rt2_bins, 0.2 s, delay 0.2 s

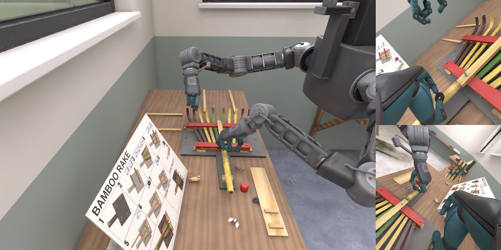R 622 -50 181, 0 0 -100, 9 100 0, 25, tips 16 19 106, 16 75 108, 6 43 74, -10 40 66. L 512 126 68, 0 1 -100, -92 38 1, 9, tips 18 -30 107, 18 -62 108, 6 -44 64, -10 -43 57. Base. Camera 771 818 650, -11 -84 -54, -99 14 0

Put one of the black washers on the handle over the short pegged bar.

0 128 128 128 128 128 128 189 128 128 128 128 128 128 128 128 128 128 128 128 127 107 124 128 128 140 255 128 128 128 128 128 128 128 128 128 128 128 128 128 128 128
